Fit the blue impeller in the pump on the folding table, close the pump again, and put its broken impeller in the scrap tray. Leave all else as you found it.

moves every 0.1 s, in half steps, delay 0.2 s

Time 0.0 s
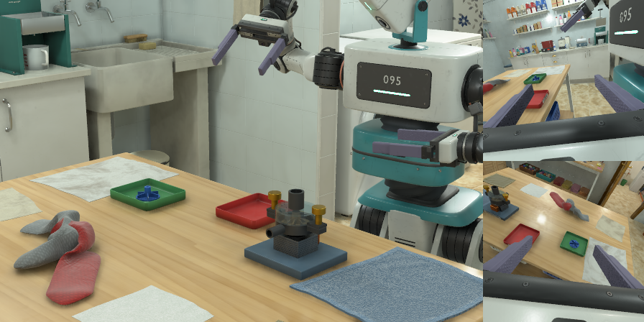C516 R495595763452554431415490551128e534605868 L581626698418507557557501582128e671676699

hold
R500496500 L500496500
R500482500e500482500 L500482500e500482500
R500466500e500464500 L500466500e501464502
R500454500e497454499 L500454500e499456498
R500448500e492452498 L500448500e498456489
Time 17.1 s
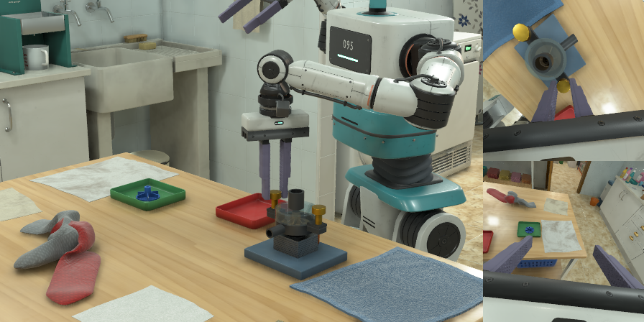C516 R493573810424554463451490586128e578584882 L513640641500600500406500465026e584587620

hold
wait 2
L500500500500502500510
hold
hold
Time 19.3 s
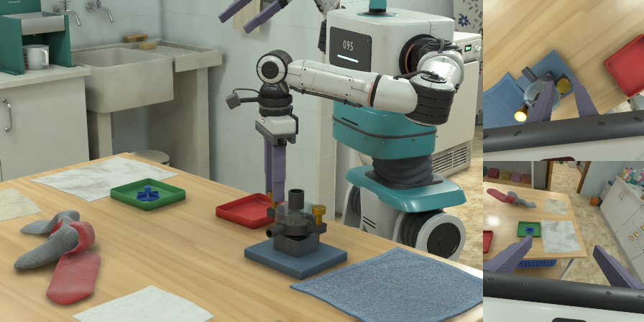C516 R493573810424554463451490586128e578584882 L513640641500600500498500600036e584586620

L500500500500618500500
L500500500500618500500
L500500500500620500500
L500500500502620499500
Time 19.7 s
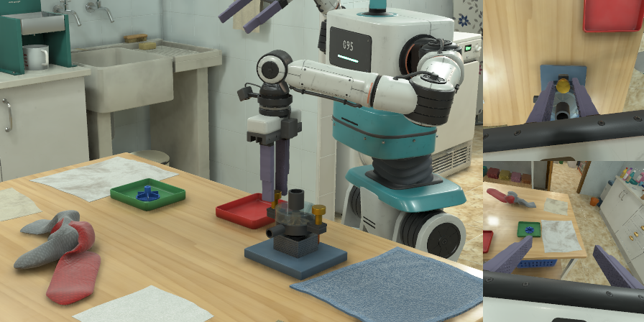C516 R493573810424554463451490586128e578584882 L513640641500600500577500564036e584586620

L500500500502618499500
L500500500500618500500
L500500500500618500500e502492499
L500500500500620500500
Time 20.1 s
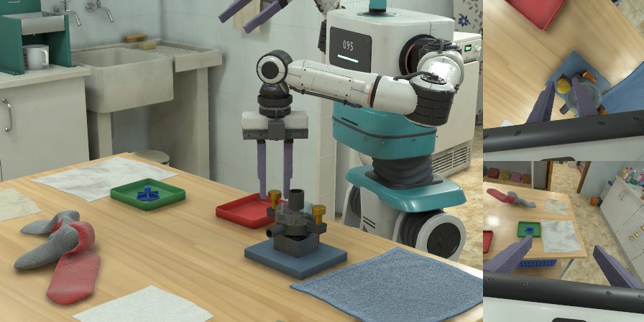C516 R493573810424554463451490586128e578584882 L513640641500600500598500480036e584586620

L500500500500620500500
L500502500500612500500
L500502500500598500500
L500500500500570500484
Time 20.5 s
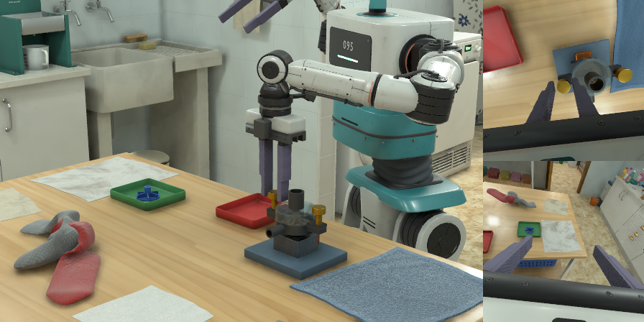C516 R493573810424554463451490586128e578584882 L513640641500600500556500417036e585585620

L500498500500534500500
hold
hold
hold
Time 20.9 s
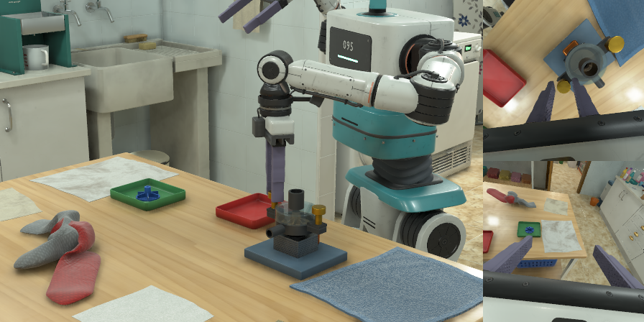C516 R493573810424554463451490586128e578584882 L513640641500600500517500401036e585585620

hold
L498500501500480500500
L498500501500446500492
L498500501500414500500
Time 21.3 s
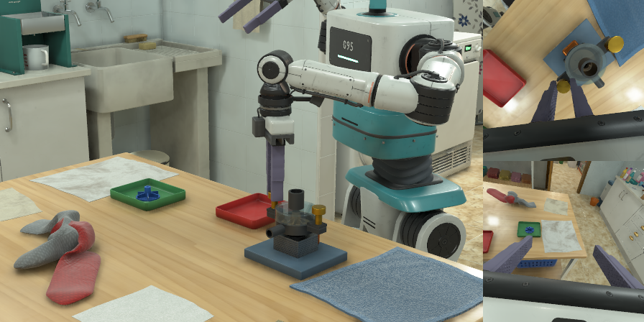C516 R493573810424554463451490586128e578584882 L513640641500600500519500402026e585585620

L498500501500394500500
L500500500500384500500
L500500500500380500500e502492499
L500500500500380500500
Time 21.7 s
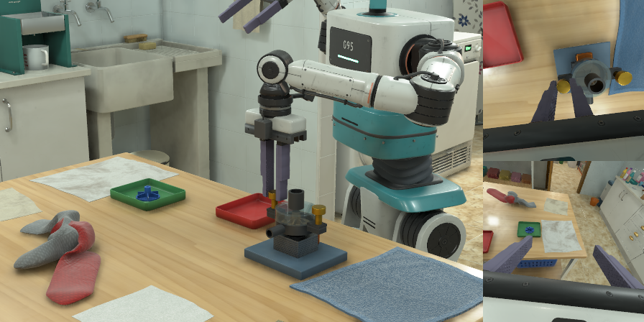C516 R493573810424554463451490586128e578584882 L513640641500600500576500435026e584586620

L500500500500382500500
L500500500500382500500
L500500500500380500500
L500500500500380500500
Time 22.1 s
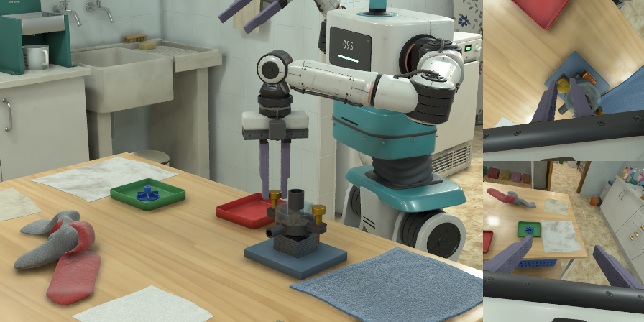C516 R493573810424554463451490586128e578584882 L513640641500600500598500518026e584585620

L500500500500382500500
L500500500500382500500
L500500500500380500500
L500500500500380500500
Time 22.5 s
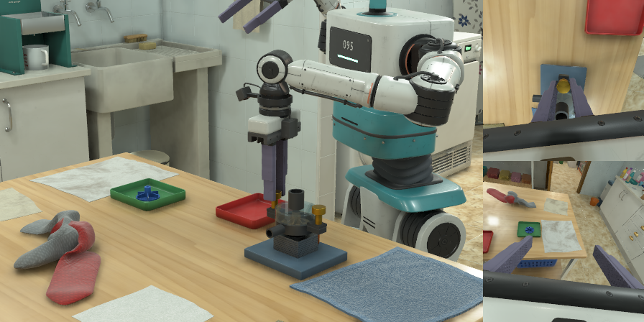C516 R493573810424554463451490586128e578584882 L513640641500600500548500588026e584586620

L501500502500380500500
L501500502500382500500e502494499
L501500502500382500500
L501500502500380500500
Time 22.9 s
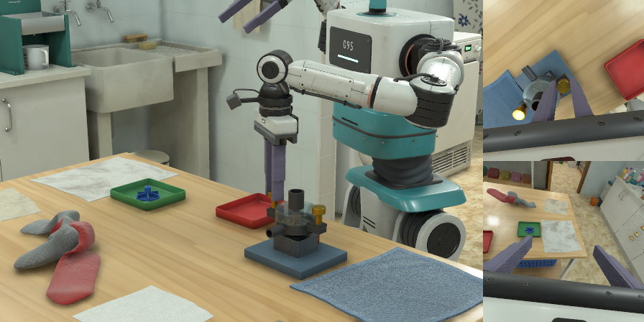C516 R493573810424554463451490586128e578584882 L513640641500600500451500587026e584586620

L501500502500380500500
L501500502500382500500
L501500502500382500500
L499500503500388500500
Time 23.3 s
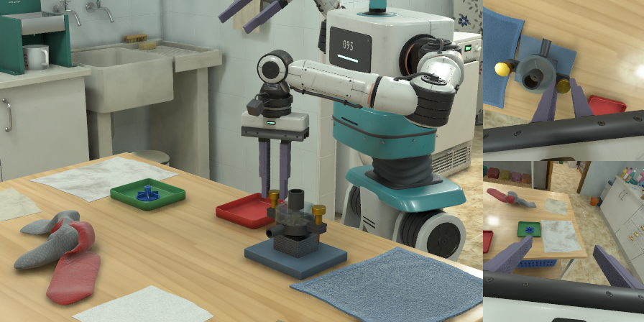C516 R493573810424554463451490586128e578584882 L513640641500600500401500517026e584586620

L499500503500400500500
L499500503500428500500
L499500503500468500500
L499500503500492500500
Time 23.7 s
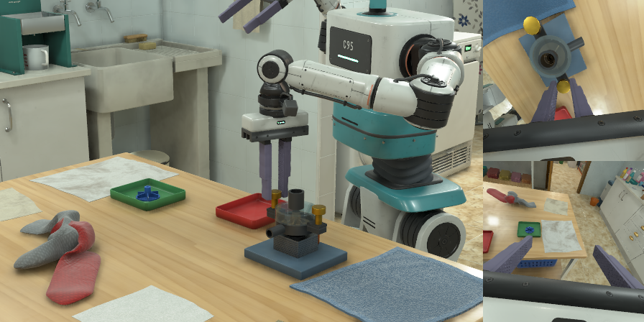C516 R493573810424554463451490586128e578584882 L513640641500600500415500448026e584587620

hold
hold
L498500501500502500510
hold
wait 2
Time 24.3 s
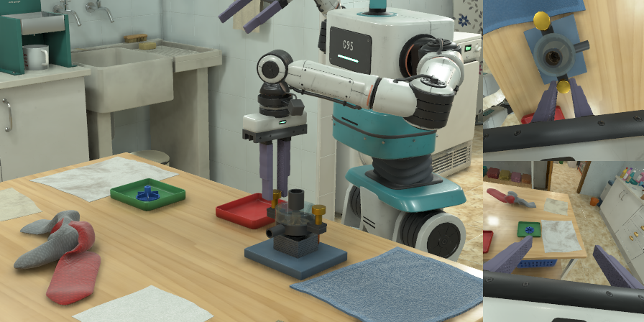C516 R493573810424554463451490586128e578584882 L513640641500600500417500444026e584587620

L500500500
hold
L502500499500520500500
L500500500500554500500
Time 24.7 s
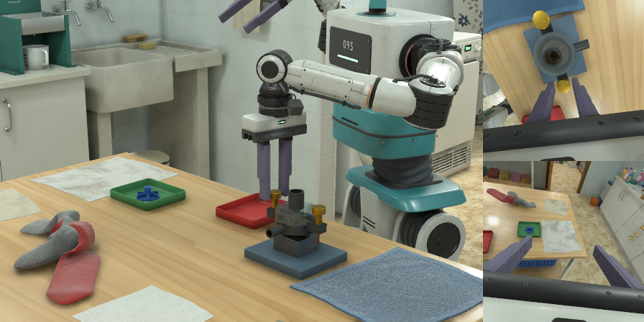C516 R493573810424554463451490586128e578584882 L513640641500600500417500445036e584587620

L500500500500586500500e502492499
L500500500502606499500
L500500500502616499500
L500500500500618500500
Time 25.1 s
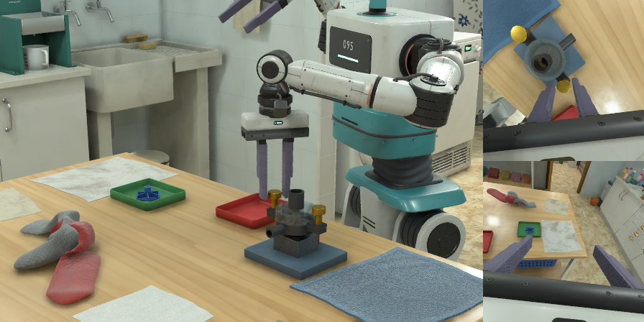C516 R493573810424554463451490586128e578584882 L513640641500600500401500489036e584587620

L500500500500618500500
L500500500500620500500
L500500500500620500500
L500500500500618500500
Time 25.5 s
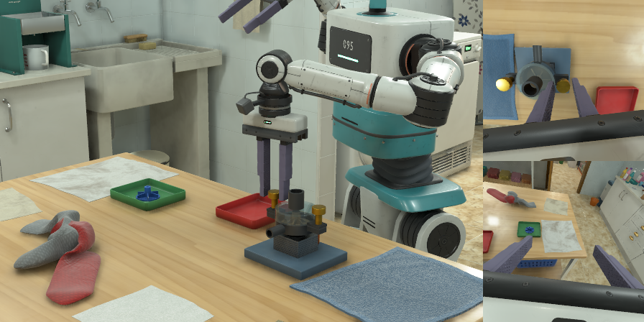C516 R493573810424554463451490586128e578584882 L513640641500600500428500570036e584586620

L500500500500618500500
L500502500500620500500
L500500500502620499500e502492499
L500500500502618499500
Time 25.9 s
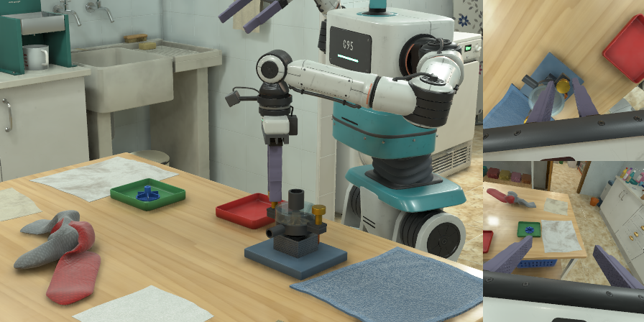C516 R493573810424554463451490586128e578584882 L513640641500600499521500598036e584586620

L500500500501618502500
L500500500500620500500
L500500500500620500500
L500500500500618500500
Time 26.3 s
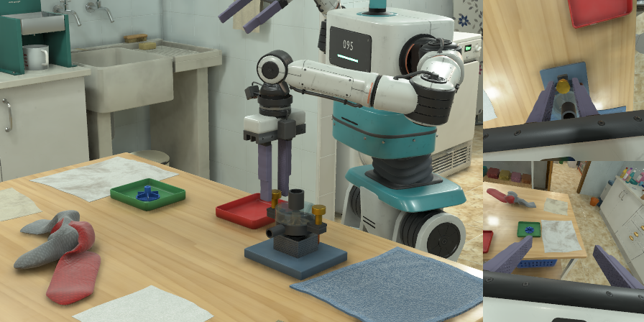C516 R493573810424554463451490586128e578584882 L513640641500600500584500555036e584586620

L500500500500618500500
L500500500500618500500
L500502500500620500500
L500500500500620500500
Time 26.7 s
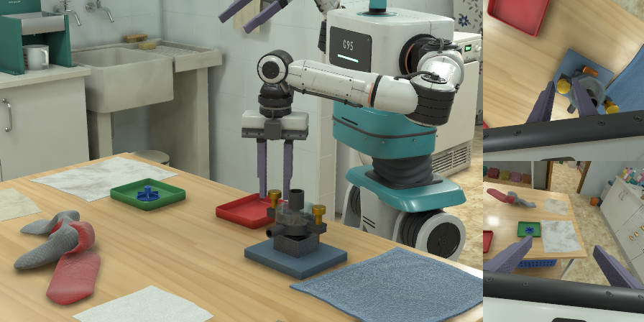C516 R493573810424554463451490586128e578584882 L513640641500600500595500469036e584586620

L500500500500612500500e496492501
L500500500499598498500
L499500498500570500484
L500500500500534500500
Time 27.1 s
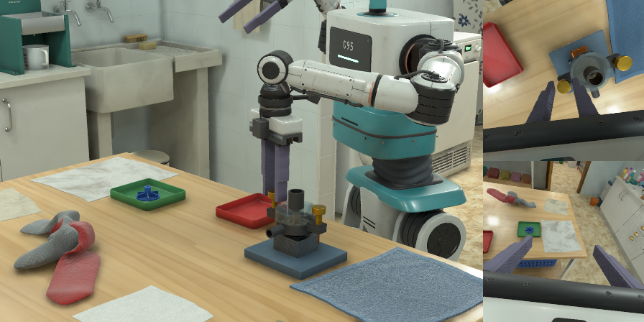C516 R493573810424554463451490586128e578584882 L513640641500600500532500405036e584585620

hold
hold
hold
hold
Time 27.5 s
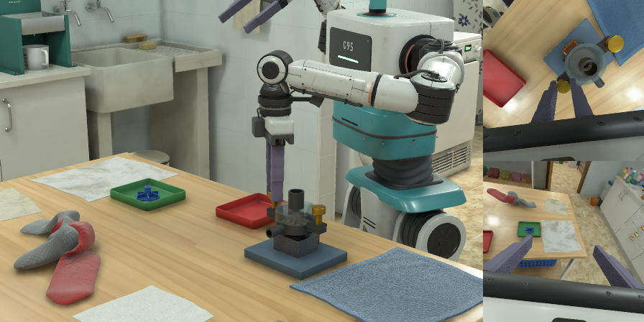C516 R493573810424554463451490586128e578584882 L513640641500600500517500401026e585585620

L500500500500480500492
L500500500500446500500
L500500500500414500500
L500500500500394500500
L500500500500384500500
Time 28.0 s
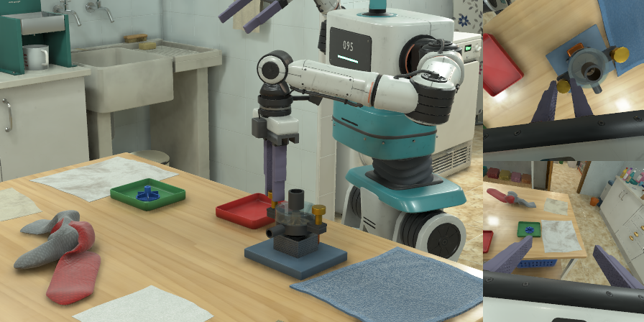C516 R493573810424554463451490586128e578584882 L513640641500600500543500410026e585585620

L500500500500380500500
L500500500500380500500e500496500
L500500500500382500500
L500500500500382500500
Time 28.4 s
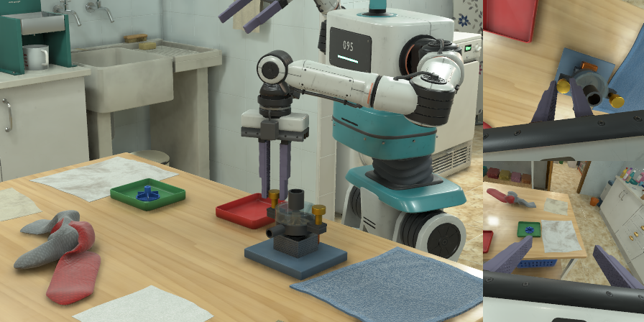C516 R493573810424554463451490586128e578584882 L513640641500600500597500474026e584586620

L500500500500380500500
L500500500500380500500
L500500500500382500500
L500500500500382500500
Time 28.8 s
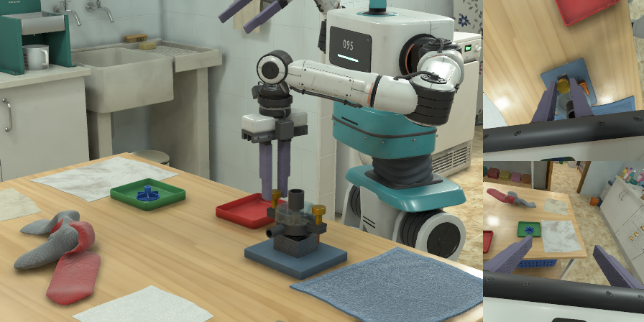C516 R493573810424554463451490586128e578584882 L513640641500600500574500568026e584586620

L500500500500380500500e502494499
L500500500500380500500
L500500500500380500500
L500500500500380500500
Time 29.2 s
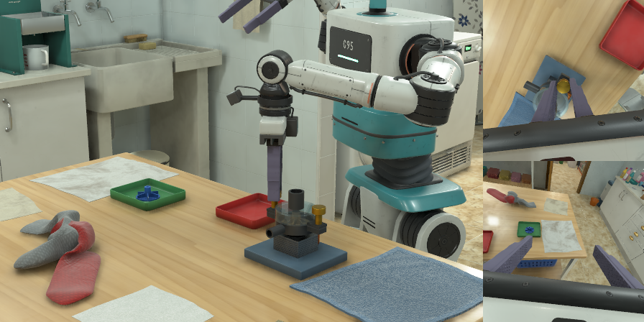C516 R493573810424554463451490586128e578584882 L513640641500600500505500600026e584586620

L500500500500382500500
L500500500500382500500
L500500500500380500500
L500500500500380500500
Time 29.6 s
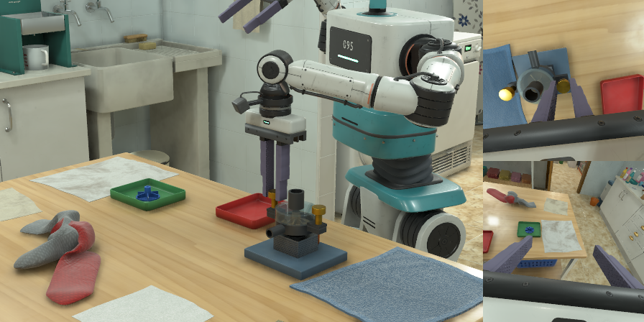C516 R493573810424554463451490586128e578584882 L513640641500600500418500558026e584586620

L500500500500382500500
L500500500500388500500e500498500
L500500500500400500500
L500500500500428500500
